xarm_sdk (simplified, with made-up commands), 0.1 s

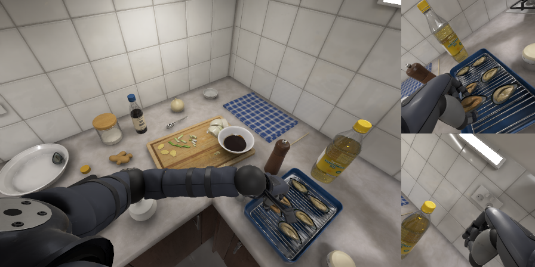R 586 -328 317, 40 -8 -91, 89 -20 40, 0, tips 21 44 80, 17 48 125, 6 44 74, -10 40 66, -22 39 60. L 449 -64 70, -4 -12 -99, -85 52 -3, 19, tips 16 -23 124, 15 -69 125, 6 -44 67, -10 -41 60, -22 -41 54. Base. Head 25 46. Camera 123 34 649, 63 29 -72, 42 -91 0
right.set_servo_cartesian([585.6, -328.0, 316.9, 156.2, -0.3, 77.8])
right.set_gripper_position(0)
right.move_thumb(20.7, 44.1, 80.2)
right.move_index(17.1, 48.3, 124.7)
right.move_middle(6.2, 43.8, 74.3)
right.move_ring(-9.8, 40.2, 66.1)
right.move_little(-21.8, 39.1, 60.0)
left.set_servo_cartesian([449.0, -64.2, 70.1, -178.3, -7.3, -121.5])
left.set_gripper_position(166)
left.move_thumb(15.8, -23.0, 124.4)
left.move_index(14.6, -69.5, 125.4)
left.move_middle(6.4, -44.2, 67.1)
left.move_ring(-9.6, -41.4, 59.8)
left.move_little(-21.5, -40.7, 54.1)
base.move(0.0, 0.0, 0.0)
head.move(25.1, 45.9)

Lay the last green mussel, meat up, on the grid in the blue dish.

right.set_servo_cartesian([585.5, -328.1, 316.8, 156.2, -0.3, 77.8])
right.move_thumb(20.6, 44.2, 80.2)
right.move_index(16.9, 47.6, 124.8)
right.move_middle(6.0, 43.6, 74.8)
right.move_ring(-9.5, 40.1, 66.3)
right.move_little(-22.0, 38.7, 60.1)
left.set_servo_cartesian([445.9, -60.9, 45.8, -178.1, -6.8, -122.9])
left.set_gripper_position(34)
left.move_thumb(16.0, -27.9, 123.5)
left.move_index(15.5, -65.8, 124.7)
left.move_middle(6.3, -44.3, 66.8)
left.move_ring(-9.7, -41.4, 59.9)
left.move_little(-21.0, -40.6, 53.8)
base.move(-0.1, 0.0, 0.0)
head.move(25.0, 45.9)
